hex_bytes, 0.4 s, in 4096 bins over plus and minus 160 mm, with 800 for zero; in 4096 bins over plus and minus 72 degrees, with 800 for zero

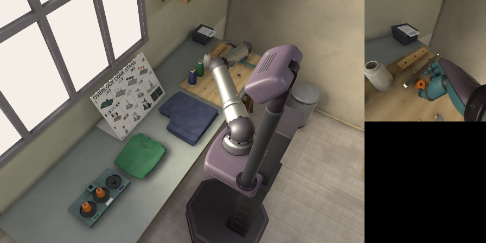R 306 1281 1499, -37 92 8, 22 0 98, 27, tips 15 18 124, 15 76 126, 6 44 74, -9 40 66, -21 39 59. Base. Camera 1363, 1 79 61, 100 -1 0

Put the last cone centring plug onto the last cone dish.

80A7E9808800800800B8E800800800800800800800800800800800800800800800800800800
